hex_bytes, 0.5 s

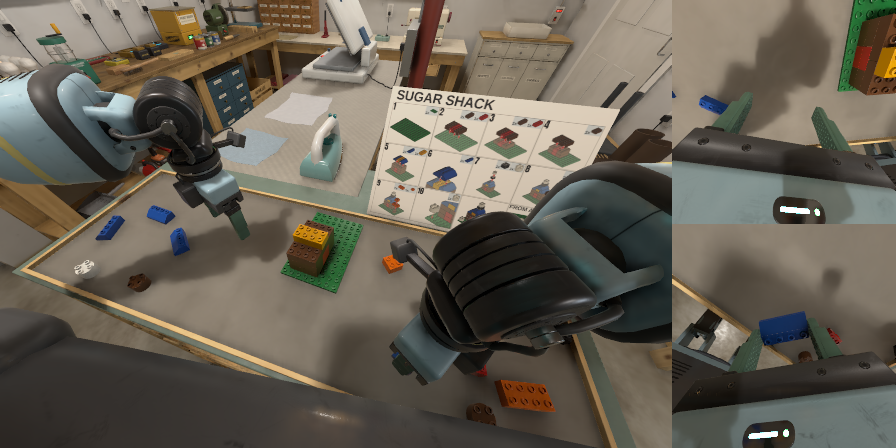R 116 355 80, 0 100 0, 78 0 63, 63. L -213 333 299, 0 100 0, 78 0 -63, 84. Base. Head 10 49. Camera 440, 0 75 66, 100 0 0

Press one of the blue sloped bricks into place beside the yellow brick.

8DE83E6F47FC7F9F1785551A3869407FA806AAC3D8800800800800800
